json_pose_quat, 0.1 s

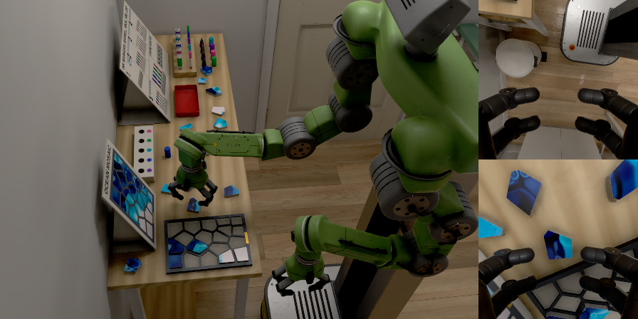R 497 -166 56, 0 0 -100, -92 40 0, 49, tips 18 -33 131, 18 32 131, -18 32 131, -18 -33 131. L 235 193 126, 0 0 -100, -99 -11 0, 40, tips 19 28 131, 18 -28 130, -18 -28 131, -18 28 130. Base. Camera 501 768 1302, -10 -65 -75, -99 10 4
{"right": {"position": [0.497, -0.166, 0.056], "rotation": [0.001, -0.549, 0.836, -0.001], "gripper": 0.049, "thumb": [0.018, -0.033, 0.131], "index": [0.018, 0.032, 0.131], "middle": [-0.018, 0.032, 0.131], "ring": [-0.018, -0.033, 0.131]}, "left": {"position": [0.235, 0.193, 0.126], "rotation": [0.000, 0.746, -0.666, -0.001], "gripper": 0.040, "thumb": [0.019, 0.028, 0.131], "index": [0.018, -0.028, 0.130], "middle": [-0.018, -0.028, 0.131], "ring": [-0.018, 0.028, 0.130]}, "base": [0.000, 0.000, 0.000]}

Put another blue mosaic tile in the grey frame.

{"right": {"position": [0.496, -0.166, 0.042], "rotation": [0.000, -0.552, 0.834, -0.001], "gripper": 0.048}, "left": {"rotation": [0.000, 0.746, -0.666, 0.000], "middle": [-0.018, -0.028, 0.130]}}
